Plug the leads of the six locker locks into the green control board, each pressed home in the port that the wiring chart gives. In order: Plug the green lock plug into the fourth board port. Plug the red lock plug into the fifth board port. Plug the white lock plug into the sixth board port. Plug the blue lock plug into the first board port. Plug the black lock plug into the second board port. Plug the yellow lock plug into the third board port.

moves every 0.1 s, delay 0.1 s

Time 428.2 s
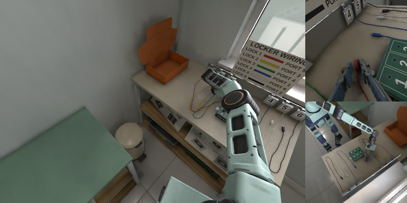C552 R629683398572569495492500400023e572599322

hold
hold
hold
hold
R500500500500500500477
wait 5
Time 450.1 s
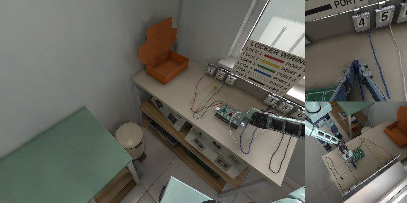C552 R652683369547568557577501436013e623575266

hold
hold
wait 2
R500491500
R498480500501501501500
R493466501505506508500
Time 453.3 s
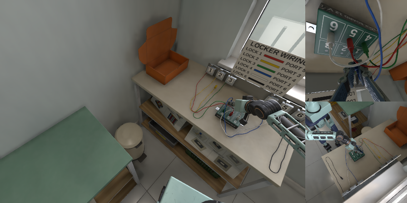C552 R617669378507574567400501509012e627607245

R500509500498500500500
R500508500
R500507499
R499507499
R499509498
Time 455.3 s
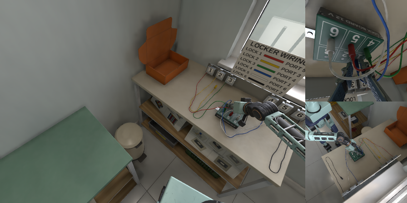C552 R617674378506575566400501509022e626608246

R499492491e501498492
R499480482e503492482
R498468472e504483473
R498460465499499499500e504475467
R498458463499497497500
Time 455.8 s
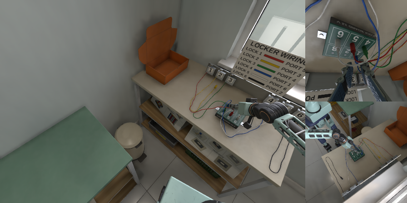C552 R616664369507575566400501509022e627604238

R504464467499491490500
R517473474499482480500
R528483481498475473500e497465477
R534490485497473470500e496469482
R536493488496474469500e495468489
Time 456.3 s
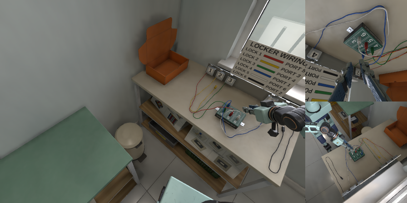C552 R624649354512573567408533480022e627587222

R536496490495474469500e495471493
R536497490494474469500
R537499491494474469500
R537501491493474468503
R536503492492475469500e496480505
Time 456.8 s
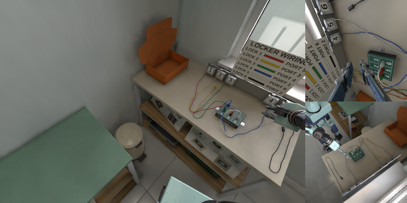C552 R642646348520572567453567442022e624570218

R537505492491475469510
R537506492491475469500
R537508492490475468512
R537511493489476469500
R536515494488476470515
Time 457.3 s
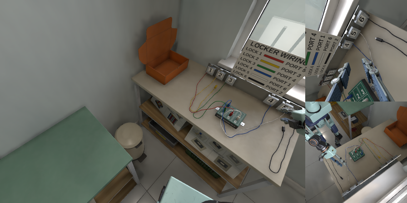C552 R664650343530569566533558425042e622559223

R536519494487477470500
R535525495487478471510
R534534496487480474500
R528540499490484479500
R520542501494490487500
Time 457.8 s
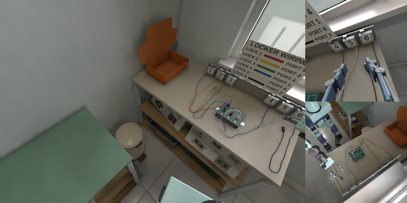C552 R683664340538567564580510441058e624563232

R513536501497496494500
R506525503499499497500
R502514502
hold
hold
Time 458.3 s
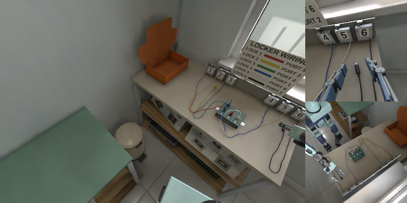C552 R688678341540566564585500447058e628579234

hold
hold
R499501500500500501470
R498504500500499501500
R498505500499498500500
R499506499499498500500
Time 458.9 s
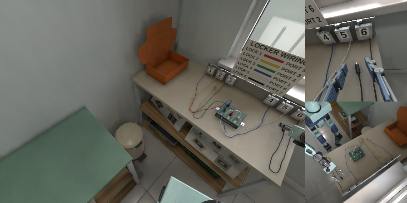C552 R687678341539566564585501447049e628579234

R499505499
R499506499
R500505500
R500505500
R499506500
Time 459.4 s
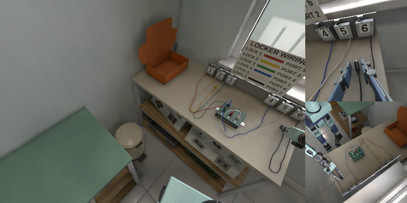C552 R687681341538567564586500449028e628581235

R500506500
R500506500
R500506500
R500500500
hold
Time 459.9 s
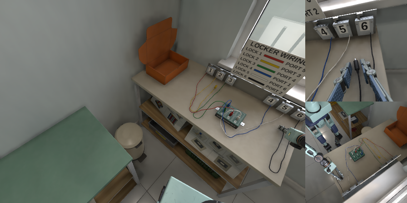C552 R687684341538567564586500449028e628584234

hold
hold
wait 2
R500500500500500500472
hold
hold
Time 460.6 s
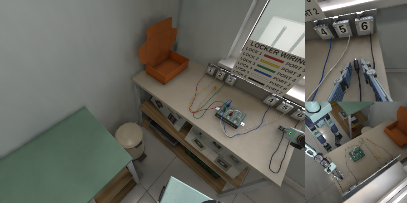C552 R687684341538567564586500449028e628583234

hold
hold
hold
hold
hold
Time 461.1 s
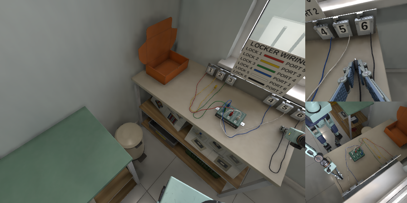C552 R687684341538567564586500449013e628583234

R499492501
R497481502501501502500
R491468504503505508500
R484460508506511514500
R477461512509517521500
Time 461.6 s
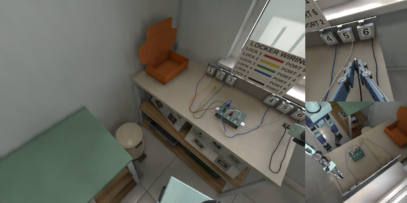C552 R684673342537567564583508444012e627575235

R473467515512521527500
R472474516513523530500
R472480516512524531500
R471484515511525531500
R471487515510525532500
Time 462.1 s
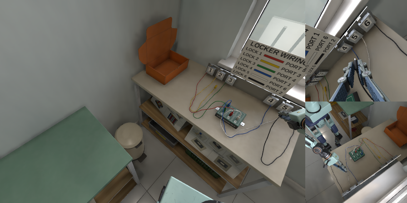C552 R670658350529569566537556426012e623559238

R472490515510526532500e500499500
R471493515509525531500e503507496
R471494515508526532500e503509497
R470496514507526532500e502507501
R470499515506526532500e503509504
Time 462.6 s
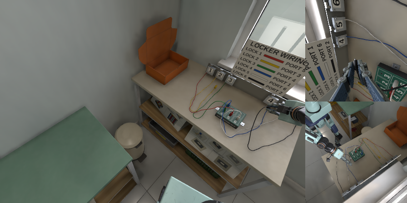C552 R654653359519572567461568438012e623558238

R471501515505526532500e503508506
R470503516505526532500e503510509
R469506516504527531500e503511510
R469511516503527531500e503514513
R471516515502526529500e504520513
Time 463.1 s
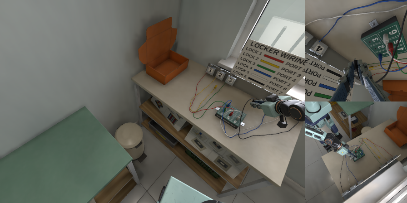C552 R638655368510573567408532479012e625563242

R474524514501522525500e505526513
R480529510501516518500e505529511
R488526506501509510500e504525506
R496518502e502516504
R499508500e501508500
